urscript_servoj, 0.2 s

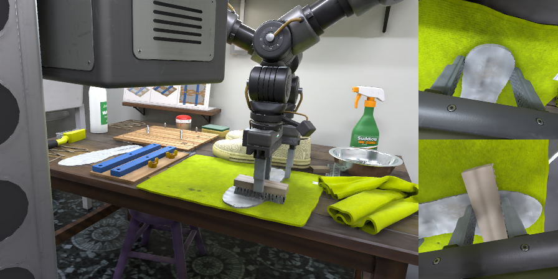R joints 94 7 -126 119 -56 -12 90, 383 -99 37, 0 1 -100, -96 -27 0, 36. L joints 84 -15 -121 51 -64 24 -5, 525 -47 17, -17 -5 -98, 25 -97 0, 67. Torso joints 428. Base. Camera -210 -432 291, 75 61 -24, 64 -77 4
servoj([1.6460, 0.1248, -2.1962, 2.0685, -0.9778, -0.2149, 1.5791]) # right
rq_move(172) # right
servoj([1.4738, -0.2699, -2.1142, 0.8913, -1.1104, 0.4146, -0.0796]) # left
rq_move(101) # left
set_torso([0.428])
set_base([0.000, 0.000, 0.0000])

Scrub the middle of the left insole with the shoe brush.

servoj([1.6427, 0.1239, -2.1967, 2.0491, -0.9838, -0.2107, 1.5392]) # right
rq_move(255) # right
servoj([1.4745, -0.2694, -2.1144, 0.8897, -1.1125, 0.4190, -0.0789]) # left
rq_move(124) # left
set_base([0.000, 0.000, -0.0001])
